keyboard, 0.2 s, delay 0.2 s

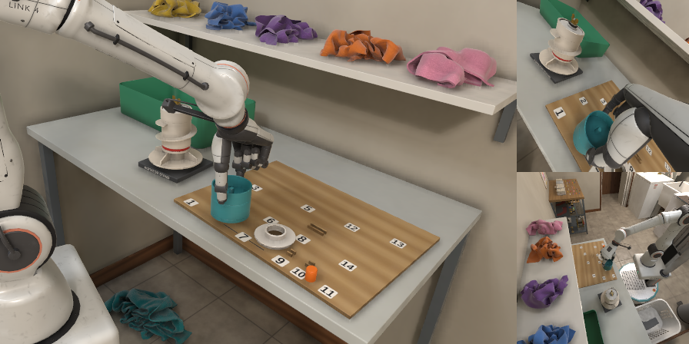R -20 477 890, 0 100 0, 33 0 95, 58, tips 21 12 177, 21 119 178, 9 63 90, -14 59 80, -31 59 73. Base. Camera 572, 4 44 90, 100 -8 0

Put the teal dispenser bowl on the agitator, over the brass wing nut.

> a8 r38 w12 x15
